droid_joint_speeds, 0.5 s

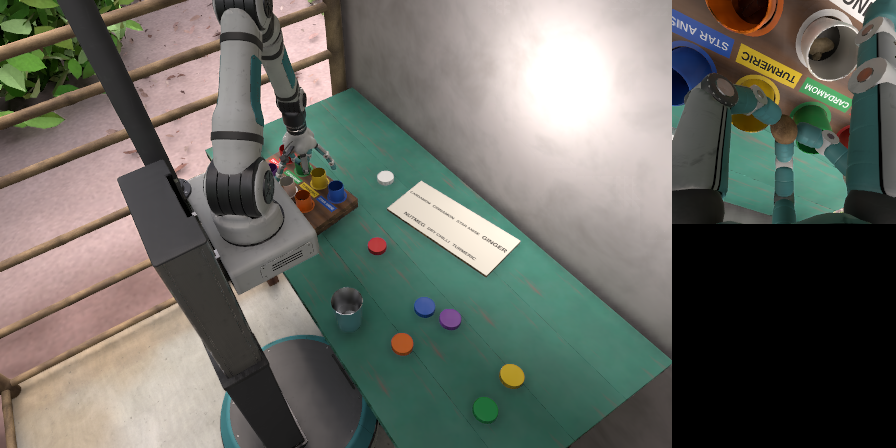R joints -51 39 118 0 23 -21, 339 349 115, 0 0 -100, 30 96 0, 19, tips 0 -18 132, 95 -31 143, 10 14 132, -10 14 132, -89 -28 145. Torso joints 890. Base. Camera -66 -694 1123, 28 59 -76, 86 -51 -9

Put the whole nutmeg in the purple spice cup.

[-0.44, 0.08, -0.18, -0.04, 0.10, 0.54, 0.97, 0.000, 0.000, 0.000, 0.000, 0.000, 0.000, 0.000, 0.000, 0.000, 0.000, 0.000, 0.000, 0.000, 0.000, 0.000, 0.000, 0.000, 0.000, 0.000]
